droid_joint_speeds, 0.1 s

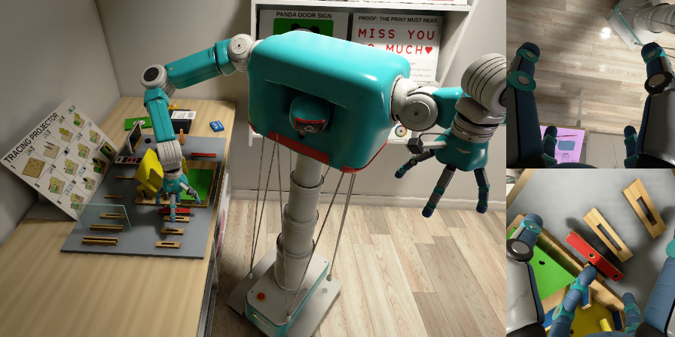R joints 46 59 -74 107 64 -71 111, 379 -290 77, 0 0 -100, 64 -77 0, 126, tips 0 -70 123, 96 0 108, 0 70 124, 0 0 115. L joints 10 110 19 127 -56 99 -45, 265 390 464, 0 0 -100, 0 -100 0, 126, tips 0 73 123, 73 0 123, 0 -73 123, -73 0 123. Torso joints 599. Base. Camera 829 377 862, -61 -47 -63, -62 78 2

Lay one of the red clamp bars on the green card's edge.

[-0.04, 0.11, 0.03, -0.12, 0.08, 0.10, -0.22, 0.00, 0.000, 0.000, 0.000, 0.007, 0.000, -0.015, 0.000, 0.000, 0.000, 0.010, 0.000, -0.012, 0.00, 0.00, 0.00, 0.00, 0.00, 0.00, 0.00, 0.00, 0.000, 0.000, 0.000, 0.000, 0.000, 0.000, 0.000, 0.000, 0.000, 0.000, 0.000, 0.000, 0.000, 0.000, 0.000, 0.00]
